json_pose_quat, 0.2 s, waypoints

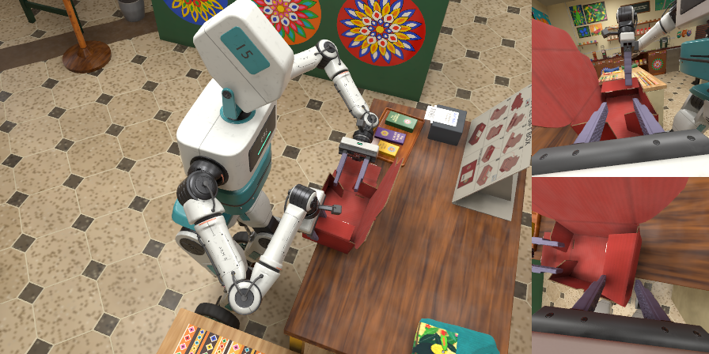R 356 -75 907, 12 32 -94, -2 -94 -33, 66. L 393 106 917, 0 -98 -19, -100 1 -2, 59. Base. Camera 544 -918 2233, -25 57 -78, 93 37 -2
{"right": {"position": [0.356, -0.075, 0.907], "rotation": [0.165, -0.984, 0.021, -0.060], "gripper": 0.066}, "left": {"position": [0.393, 0.106, 0.917], "rotation": [0.446, 0.540, -0.553, 0.452], "gripper": 0.059}, "base": [0.000, 0.000, 0.000]}

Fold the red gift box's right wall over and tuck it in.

{"right": {"position": [0.352, -0.071, 0.906], "rotation": [0.220, -0.972, 0.035, -0.078], "gripper": 0.071}, "left": {"position": [0.392, 0.107, 0.910], "rotation": [0.448, 0.546, -0.551, 0.445]}}
